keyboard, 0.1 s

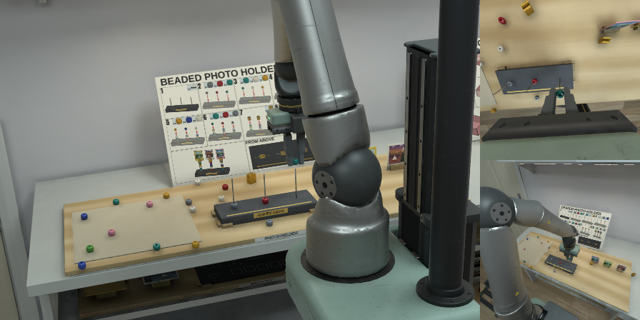R 90 551 1427, 0 100 0, 97 0 25, 15. Base. Camera 682, -2 36 93, 100 6 0

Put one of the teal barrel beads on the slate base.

> f5 x5
